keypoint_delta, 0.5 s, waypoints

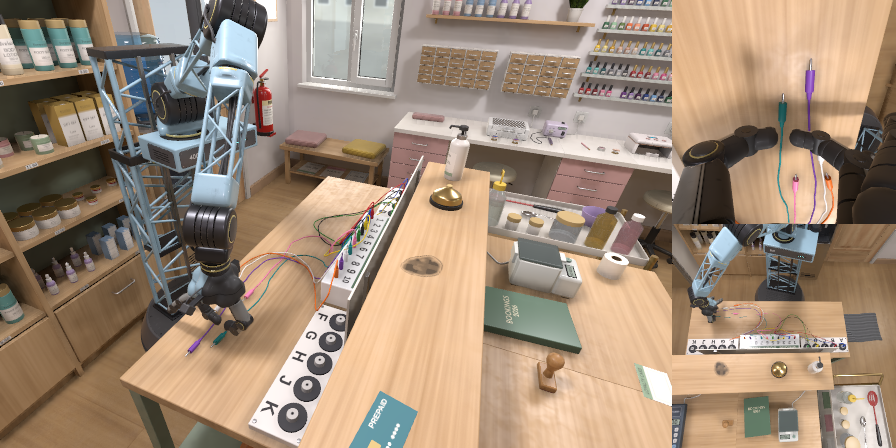R -237 649 587, -5 100 3, -90 -6 44, 13, tips 0 -20 158, 30 125 157, 0 17 160, -30 118 163. Camera 682, 2 52 85, 100 -4 0

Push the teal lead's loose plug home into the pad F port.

R497522495496499501504500497t500501499m500500500r500504497
